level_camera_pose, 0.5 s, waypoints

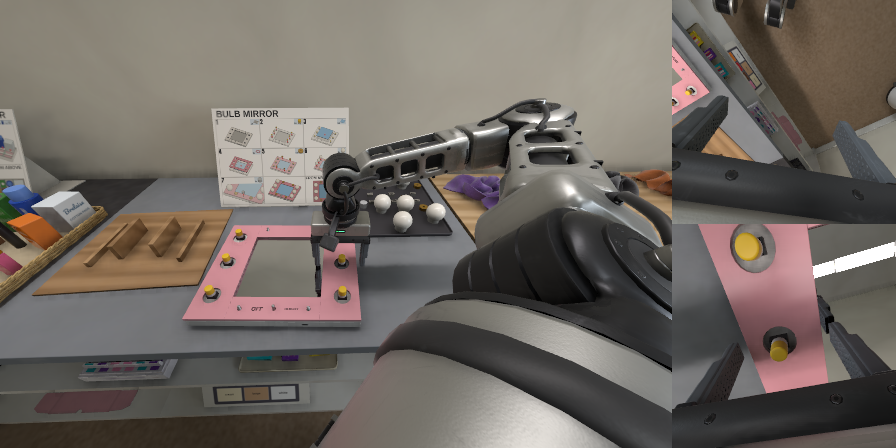R 9 384 341, 0 100 0, -100 0 1, 90. L -321 31 -62, 0 100 0, -68 0 -74, 110. Base. Head -48 39. Camera 427, 0 63 77, 100 0 0
R502596335500600500400500501090 L420508234500600500432500426110 B500500500 E500500

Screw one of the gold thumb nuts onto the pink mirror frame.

R511585352500600500400501509070
